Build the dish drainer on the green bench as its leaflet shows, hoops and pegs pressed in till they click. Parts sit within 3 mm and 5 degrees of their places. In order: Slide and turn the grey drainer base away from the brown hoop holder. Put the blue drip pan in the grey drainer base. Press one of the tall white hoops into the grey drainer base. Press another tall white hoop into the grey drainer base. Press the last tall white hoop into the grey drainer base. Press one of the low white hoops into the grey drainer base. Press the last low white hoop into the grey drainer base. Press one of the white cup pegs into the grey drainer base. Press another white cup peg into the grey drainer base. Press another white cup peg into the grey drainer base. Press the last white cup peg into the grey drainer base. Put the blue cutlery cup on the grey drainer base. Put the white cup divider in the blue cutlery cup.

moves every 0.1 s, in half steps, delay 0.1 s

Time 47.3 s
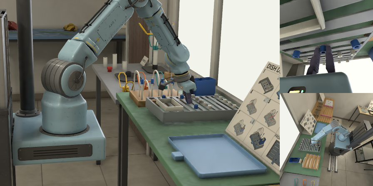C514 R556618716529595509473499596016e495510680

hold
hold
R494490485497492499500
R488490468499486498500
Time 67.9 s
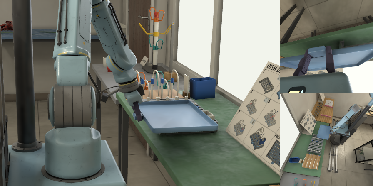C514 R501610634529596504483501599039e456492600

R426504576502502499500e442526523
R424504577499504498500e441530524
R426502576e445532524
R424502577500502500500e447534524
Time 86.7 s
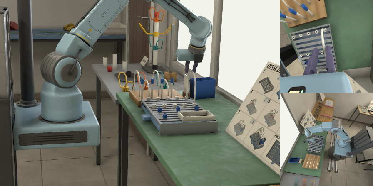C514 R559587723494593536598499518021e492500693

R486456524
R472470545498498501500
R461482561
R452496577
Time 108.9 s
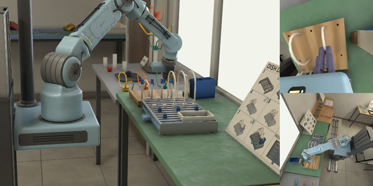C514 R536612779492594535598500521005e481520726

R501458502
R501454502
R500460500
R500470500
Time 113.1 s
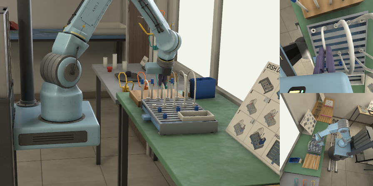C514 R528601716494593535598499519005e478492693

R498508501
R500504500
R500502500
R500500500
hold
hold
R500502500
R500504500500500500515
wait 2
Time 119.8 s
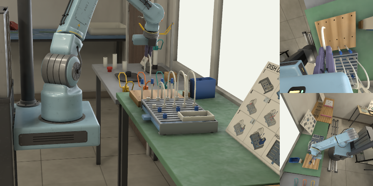C514 R515579764493594533598500520005e459493709

R507488402
R505502398
R507512397497502499500
R508518395e502482459
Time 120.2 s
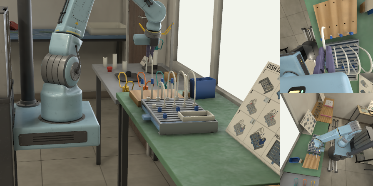C514 R516577742494594533598500520005e458485696

R508528399e508488469
R507538408
R506554423500502500500
R505562443
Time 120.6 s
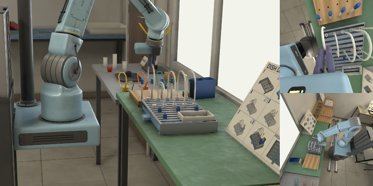C514 R517584721494594533598499519005e460482688

R503558467
R501544485
R500524494
hold
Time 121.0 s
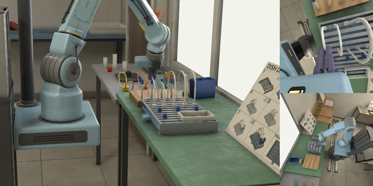C514 R517595714494594533598499519005e467485690

R500500500
hold
hold
R501508502
R501516502
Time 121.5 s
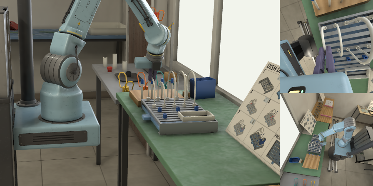C514 R517596714494594533598499519005e468485690

R501520502
R500520500
R500522500
R500522500
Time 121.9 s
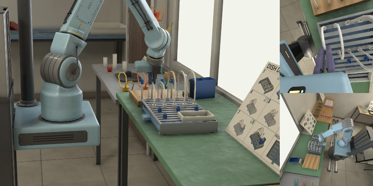C514 R517600715494594533598499519005e470487692

R497514499
R498514501498500501500
hold
hold
R500508500
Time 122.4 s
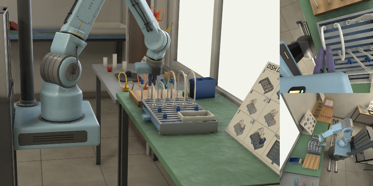C514 R517601714495594533598499519005e472488692

R501504502
R501502502
R501500502
hold
hold
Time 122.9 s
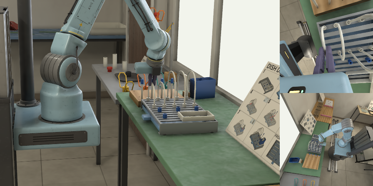C514 R517601714494594533598500519005e471488692

R500502500
R500504500500500500515
R501506502
hold
R498500501
hold
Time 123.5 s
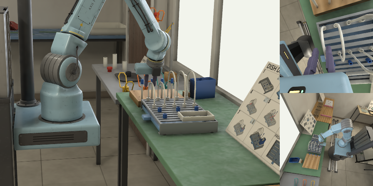C514 R517602715494594533598500519021e472488693

R502496499
R504490500500500500509
R504474500
R503458503500502500500
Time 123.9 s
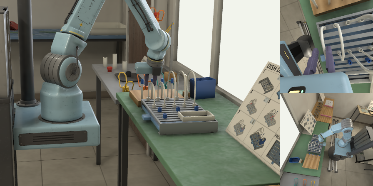C514 R518601715494594532598500519024e472488693

R509452514500504500500
R519456529498508501500
R536468553498512501500
R548482572500516500500
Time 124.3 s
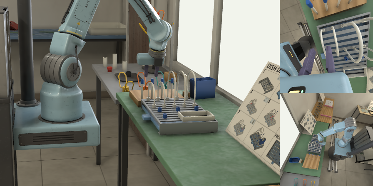C514 R520591718495594532599500515030e466485691

R554496583500520500500
R556504588500522500500
R558508589499524498500
R558514587499522498500
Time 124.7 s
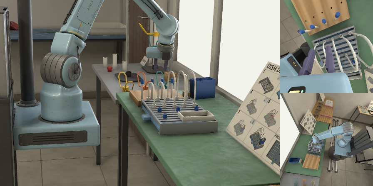C514 R532589735499595532600500501030e469492702

R550524573500518500500e521556563
R538536556500514500500
R524542536502510499500
R513538517502508499500
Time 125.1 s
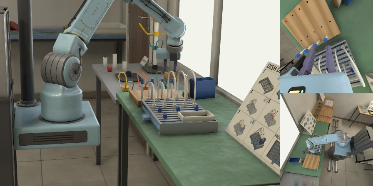C514 R543594750504595531599500487030e474503715

R506524504
hold
hold
hold
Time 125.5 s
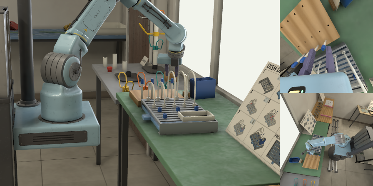C514 R544599753505595531599500483030e476507718

R497520499
R494538500
R494542500
R494532500
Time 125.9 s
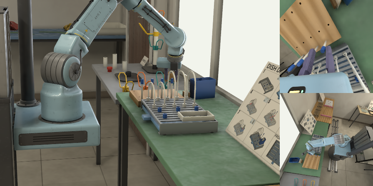C514 R543604753505595531599500484030e477508719

R496518501
R498508501
hold
R500500500500500500470
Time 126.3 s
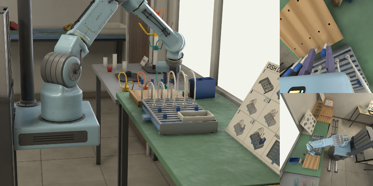C514 R543608753505595531599500484030e478510720

hold
hold
hold
hold
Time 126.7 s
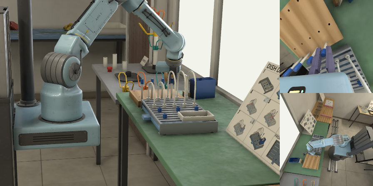C514 R543608753505595532599500484012e478510720

hold
R500498500
R500486500
R500472500
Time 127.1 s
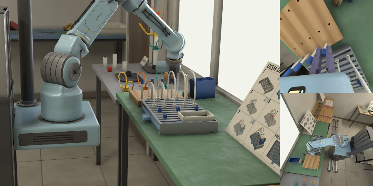C514 R543607753505595531599500484011e478510720

R500460500
R500454500
R500458500
R500470500
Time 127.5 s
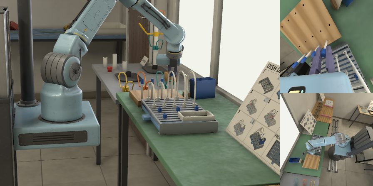C514 R543598753505595532599500484011e475506718

hold
R500496500
hold
hold
R500478500500502500500
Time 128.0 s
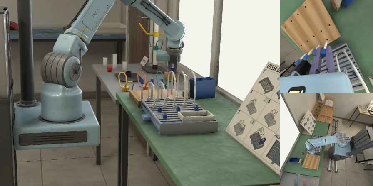C514 R543596753505595532599500484011e474505717

R500452500
R500424496500504500500
R505408490500508500500
R511404477500510500500
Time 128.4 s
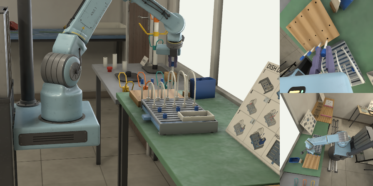C514 R543586753506595532598500482011e471501714

R515414465500508500500
R519430448500508500500
R526440431499510498500
R529454417500512500500
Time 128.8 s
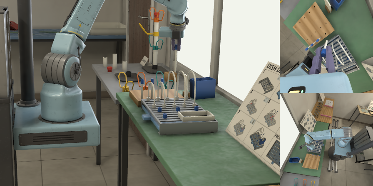C514 R546567745508595531597500475011e467494706

R534466407498512501500
R534478402498512501500e512488468
R536486401500512500500
R535498404500510500500
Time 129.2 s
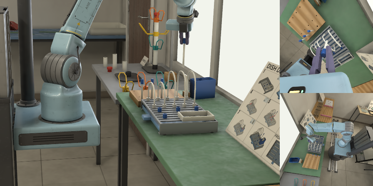C514 R552559725511595530594500466011e469490698

R533508409500510500500
R527526422500510500500
R524544432499510498500
R522564443499510498500
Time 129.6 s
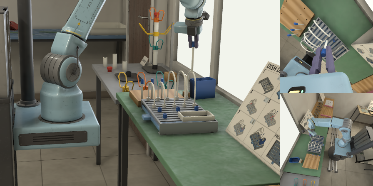C514 R559561705513595529591500459011e474489692

R516580456500508500500
R510590471500508500500
R506592481500508500500
R503576490500506500500
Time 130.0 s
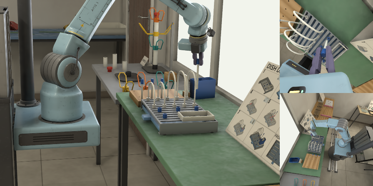C514 R562578695515595528588500453011e482493692

R501552497500504500500
R499526498
hold
hold
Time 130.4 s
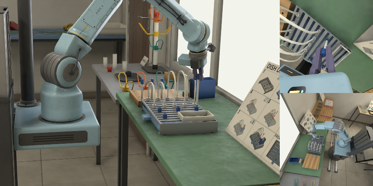C514 R563590694516595528587499450011e487497694

hold
R499508503
R499518503
R501524502
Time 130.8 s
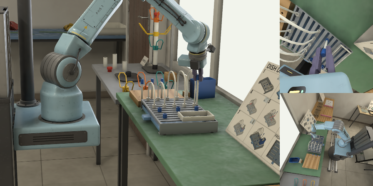C514 R562591694516595528587500450011e487498694

R500526500
R500526500
R500524500
R500516500
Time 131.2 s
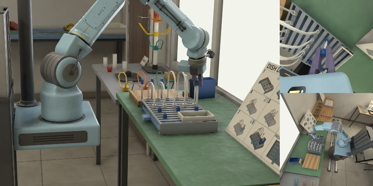C514 R563596694516595528587499450011e490500695

hold
hold
R499508503
R499504503
R499500503
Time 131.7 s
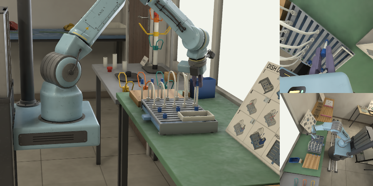C514 R563596694517595528587499450011e490500695

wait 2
R499502503
R499504503500500500518e501506508
hold
R499504503
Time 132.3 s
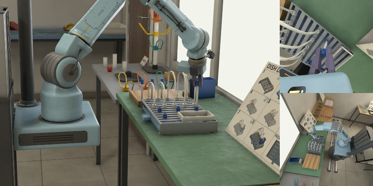C514 R563597694517595528587499450015e490500695

R498502501
hold
R500498500
R502492499
R502474499
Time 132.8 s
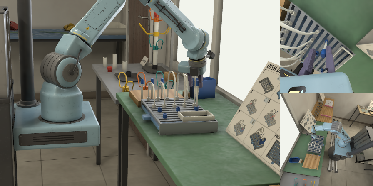C514 R563597694517595528587499450029e490501696

R500454500
R495446508498496501500
R489448523498494501500
R476460545500492500500
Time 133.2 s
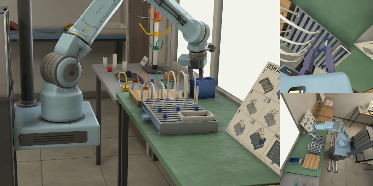C514 R563590694517595528587499451029e486497695

R463470569500488500500
R454486583500486500500
R450498591501484502500
R447504594499482503500
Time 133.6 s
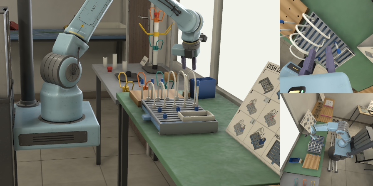C514 R556582708514595529591499459029e478494697

R448506596498480501500
R449508593500480500500
R448512591500482500500
R450522589500484500500
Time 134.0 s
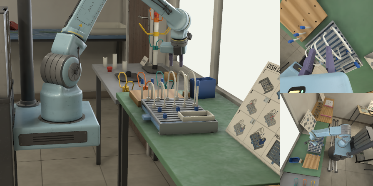C514 R546583726510595529596500470029e470494704

R455532580500484500500
R466546564500486500500
R473554548500490500500e501528538
R482554528501492502500e507526531
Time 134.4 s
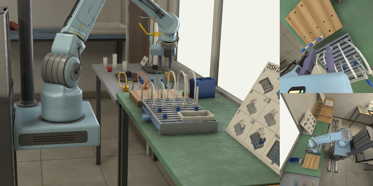C514 R535590746506595530599499484029e467497711

R491544512500494500500
R499524503
hold
R500500500
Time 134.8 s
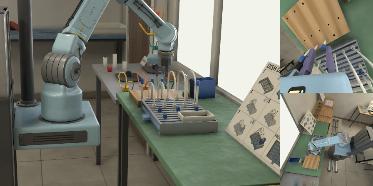C514 R533599750504595530599500488029e468502716

hold
R500504500
R498518501
R496534500
